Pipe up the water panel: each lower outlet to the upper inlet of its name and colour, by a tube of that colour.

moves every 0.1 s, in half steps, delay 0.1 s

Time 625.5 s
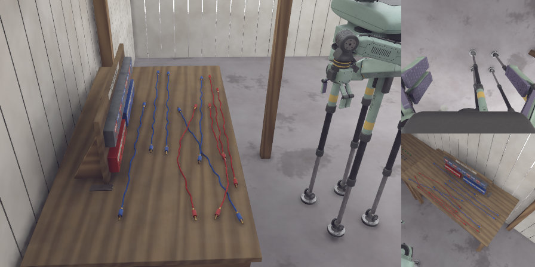C532 R632676601500600500461500592120e718641612

hold
B502501499
B508504496
B517508492
B525513488
B533516485
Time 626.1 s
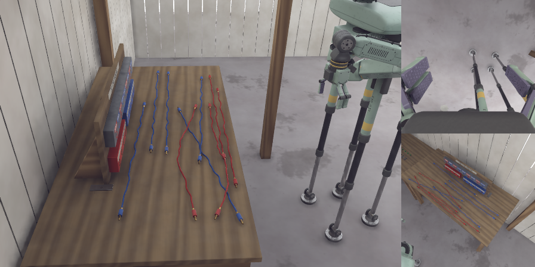C532 R628676599500600500462500593120e715641610

B540520482
B546522479
B552525476
B557527473
B560528472
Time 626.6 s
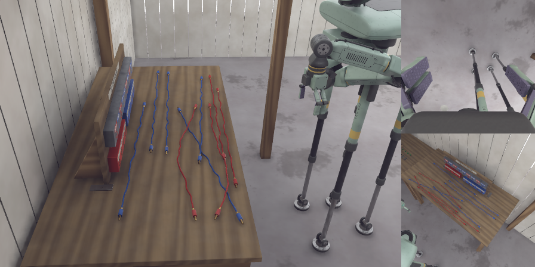C532 R602676586500600500470500595120e692641591

B562530471
B563530471
B563530471
B563530471
B561529472
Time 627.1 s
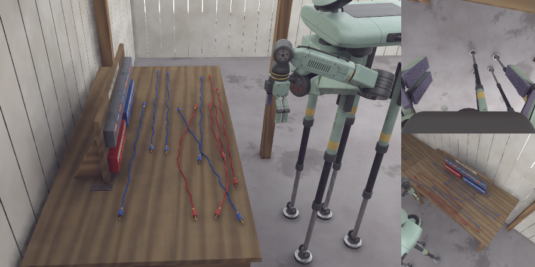C532 R566676572500600500480500598120e656641568

B556526474
B553525475
B547523478
B540520482
B533516484
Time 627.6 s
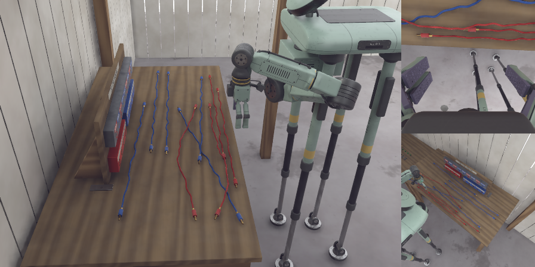C532 R533676562500600500489500599120e621641550

B527513487
B519509491
B510505496
hold
hold
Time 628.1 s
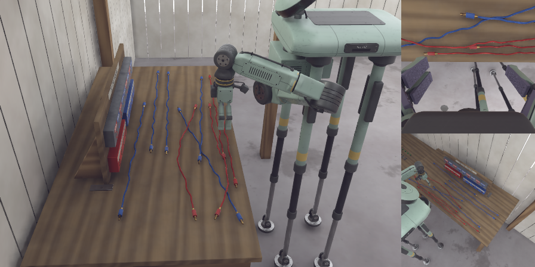C532 R521676560500600500493500600120e605641543

hold
hold
hold
R488506503500492500460
R474512508499482502460
R459516512499472504460e467494491
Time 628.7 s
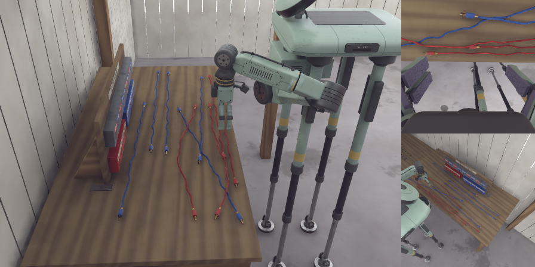C532 R519677560500600500489500599119e604640543

R449520515499464504460e456504482
R438526519499458504460e448492486
R428532523498452506460e434492485
R422532524497446508460e424496485
R418534523497444508460e416504485
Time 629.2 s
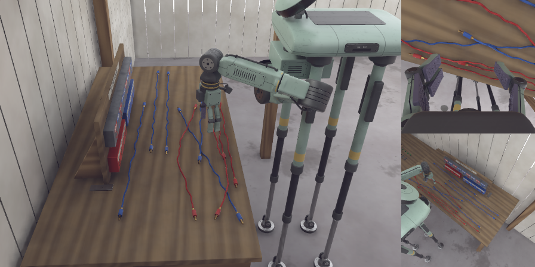C532 R505682565497600498457500590084e592639539

R416534525495444506460e408510486
R418534526495444506464e402520487
R416534525495444506500e404508498
R416534525494444505500e399508505
R416534525494444505500e397514511
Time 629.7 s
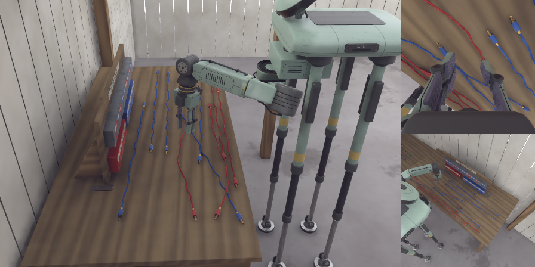C532 R481693572495599491414501552034e561641537

R415536527495444504500
R416536525495444504500
R420534523493448502500
R426538522493456502500
R437540518496468502500
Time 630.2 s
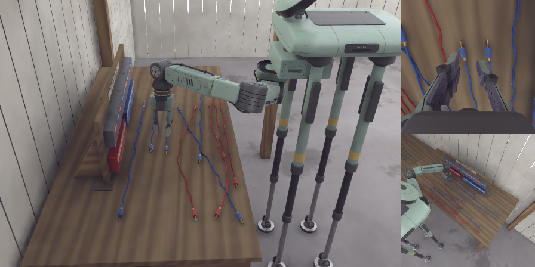C532 R459702579500599484400501504030e535643544

R452536514499482502500e453512520
R468530509499494502500
R482518504
R494508501
hold
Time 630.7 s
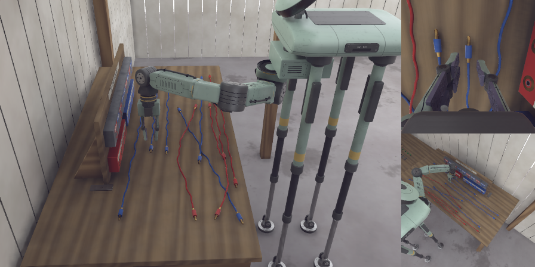C532 R450710581502598483400501493030e527645547

hold
R500512497500500500492
R500526497500498500500
R501532498
R501530498
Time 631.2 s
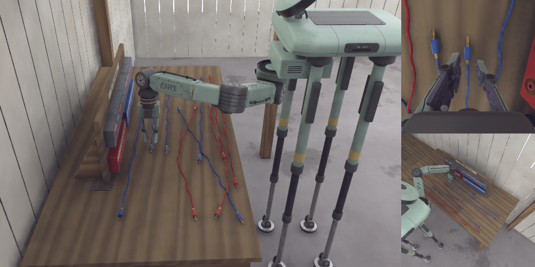C532 R450713581502598483400500492022e527648547

R501524498
R500518500
hold
R500504500
R500500500500500500478
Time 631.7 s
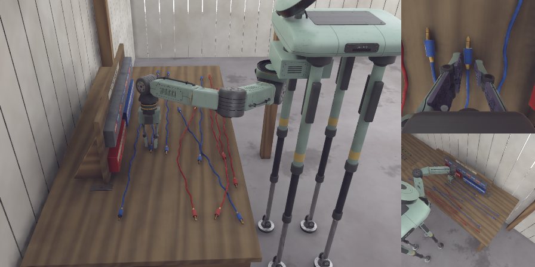C532 R450718581502598483400500492022e527650546

hold
R500500500
hold
hold
hold
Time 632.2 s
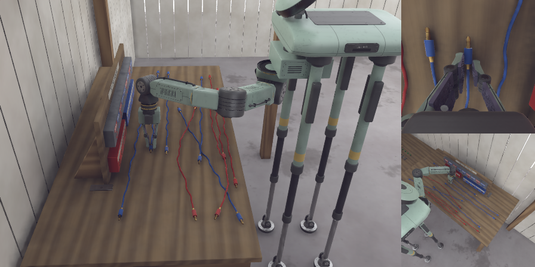C532 R450718581502598483400500492013e527650546

hold
hold
hold
hold
R499482502500502500500
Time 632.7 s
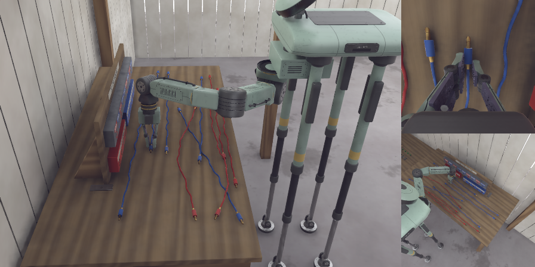C532 R450718581502598483400500492012e527650546

R498464506500506500500e504478505
R498456516500520500500e505474506
R496464525500532500500e500484507
R494474535500544500500e495492506
R493482540500550500500e491498506
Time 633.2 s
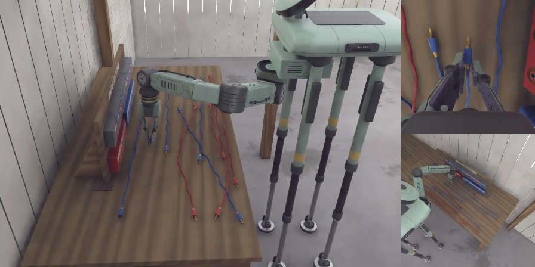C532 R449710585498598483400500510012e527645548

R494486545500556500500e491502506
R494488545500558500500e491504506
R491488546500558500500e489506504
R493486547500558500500e488504506
R493488547500558500500e488506506
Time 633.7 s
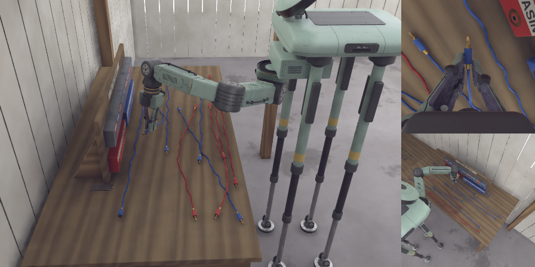C532 R447706597490598486419500558012e524646549

R492488544502558501500e488508506
R492488544503558500500e488506506
R494488545501558498500e484510508
R491488543500556500500e481514508
R487492540500552500500e481514508
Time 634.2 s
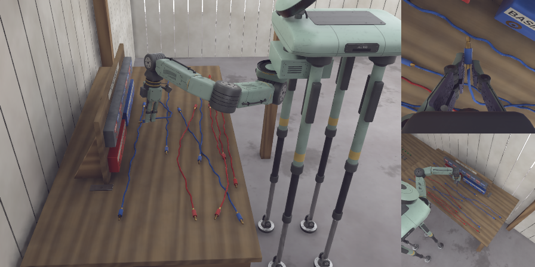C532 R445703609484599493461500592012e520649551

R478504533500544500500e478512513
R468516526500536500500
R465524514502522501500
R468526503
R481518498499502502500
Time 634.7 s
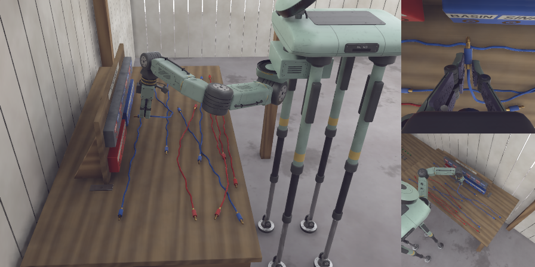C532 R439705616483599499492500600012e514652554

R493506500
hold
hold
R494500501
R489498502
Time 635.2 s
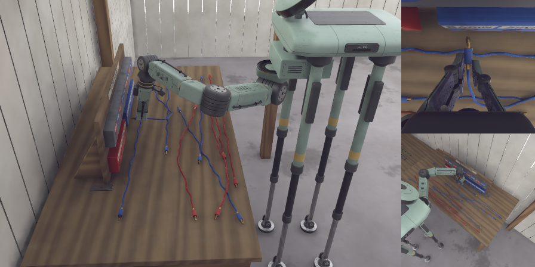C532 R436707615482598499493500600012e513654555

R484500501
R483500500
R481500498
R480500497500498503500
R480498497499498504500
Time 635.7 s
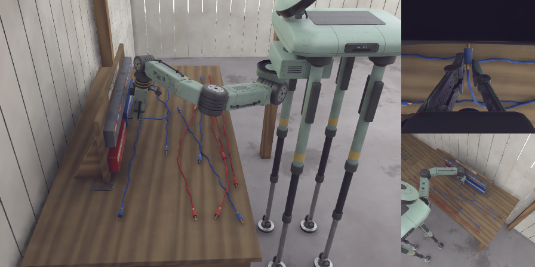C532 R432707616483599499492500600012e510655557

R475498496500498507500
R476498495
R474498495500500507500
R472498494
R471500496500498510500e500490503
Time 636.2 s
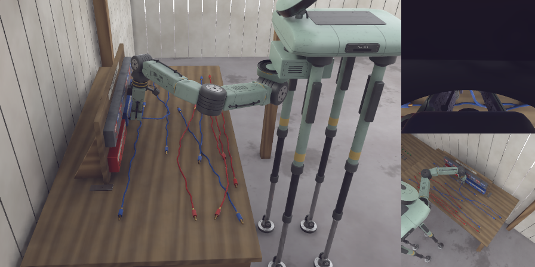C532 R430707615483599499492500600012e509655559

R476500495e502492501
hold
hold
hold
R487500498498500506500
R494500498500500503500
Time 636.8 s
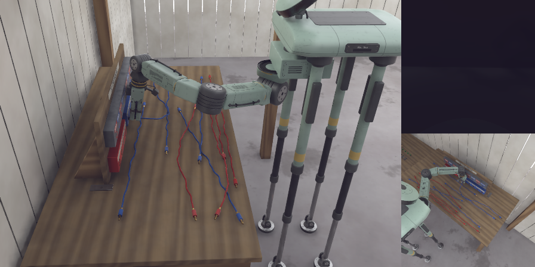C532 R429707615483598499492500600012e509654559

R500502500500500500500
R504502501501500498500
R504502501
hold
hold
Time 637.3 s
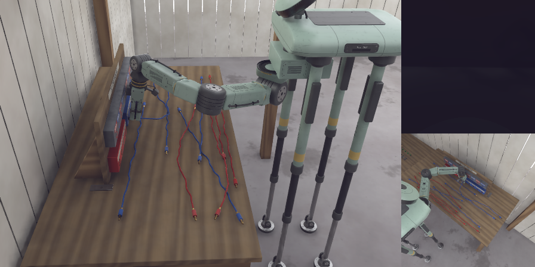C532 R429707615482598499492500600012e509654558

R504502501500500497510
R504502501500500497508
hold
hold
R509492502500500500510
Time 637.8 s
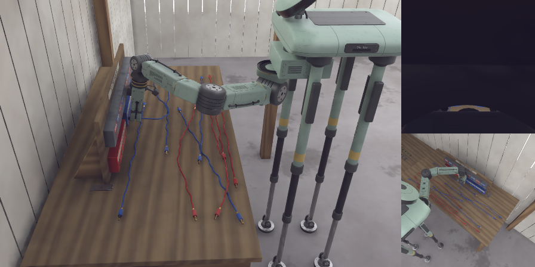C532 R430707615483599499492500600020e509654559

R520478503
R530466510500510500500
R534466521500524500500
R532476534500538500500
R527492545500548500500e496502502
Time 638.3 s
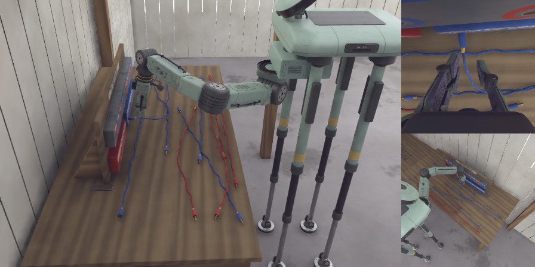C532 R437700620483599501508500600030e512652557

R520504550500556500500e490508507
R516506552500558500500e484514511
R513506552501558498500e479520514
R509506552501560498500e478518516
R502508551500560500500e472520524
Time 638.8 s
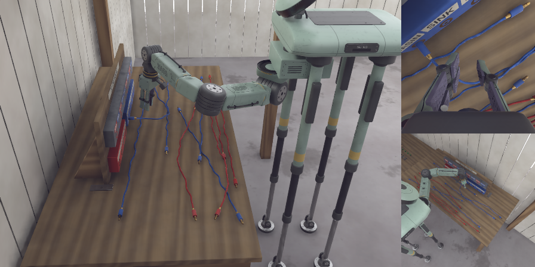C532 R441701632486599509553500585030e509655559

R490508550500560500500e471518528
R481508548500560500500
R476508549502560501500
R473508550502558501500
R471508548500556500500e466510549
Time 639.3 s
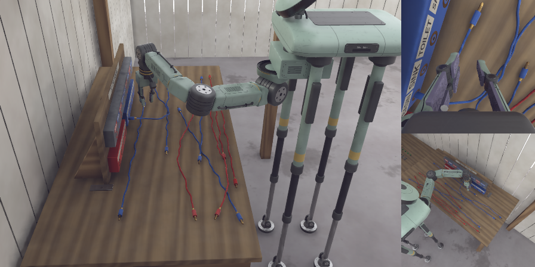C532 R437703646493598516590500543030e500660567

R474512548500552500500
R479520549500544503500
R482528544500532503500
R488530536500516500500
R495524524500506500500
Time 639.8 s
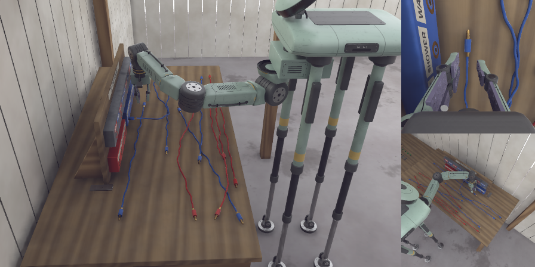C532 R431708658499599517600500505030e492664581

R500512510
hold
R500500500
hold
R500506500500500500492
R501516498
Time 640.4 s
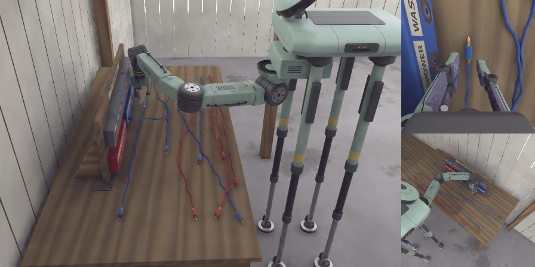C532 R431711660499598517600500504030e490666583

R501526498
R500528497e502510494
R500524500500502500500e502504497
R500518500
R500512500500500500500
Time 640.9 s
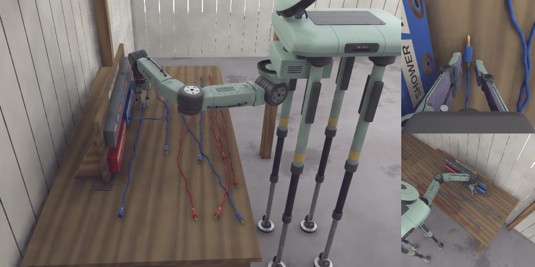C532 R431717660500598517600500503022e490668582

hold
hold
hold
R500500500500500500478
hold
hold
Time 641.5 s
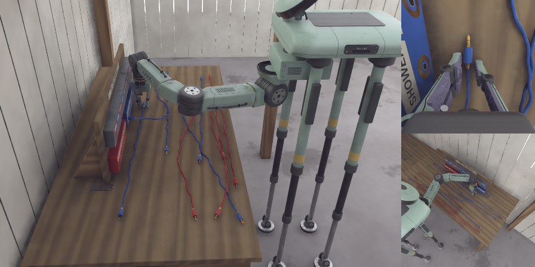C532 R431718660500598517600500503020e490669582

hold
hold
hold
hold
hold
